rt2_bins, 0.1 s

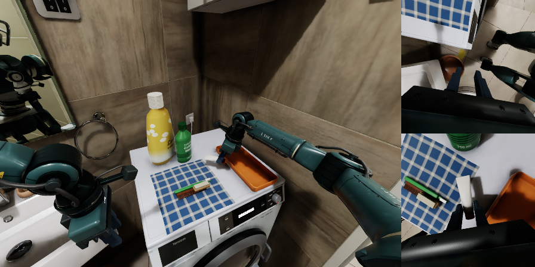R 607 -273 927, 22 27 -94, 78 -63 0, 25. L 361 98 997, 3 -14 -99, -99 -13 -1, 30. Base. Camera 115 -27 1371, 82 -26 -51, -30 -95 0

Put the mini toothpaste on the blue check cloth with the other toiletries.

0 118 147 128 127 128 153 203 128 128 128 128 128 128 185 128 128 128
